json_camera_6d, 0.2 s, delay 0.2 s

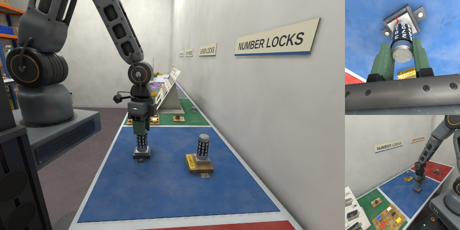R -106 49 572, -5 94 32, 24 -30 92, 31. Base. Camera 338, 5 -94 -32
{"arm": {"position": [-0.106, 0.049, 0.572], "rotation": [-0.969, -0.127, 0.211, 0.241, -0.303, 0.922], "gripper": 0.031}, "base": [0.000, 0.000, 0.000]}

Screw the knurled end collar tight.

{"arm": {"position": [-0.106, 0.048, 0.572], "rotation": [-0.530, -0.304, 0.792, 0.846, -0.131, 0.516], "gripper": 0.000}, "base": [0.000, 0.000, 0.000]}
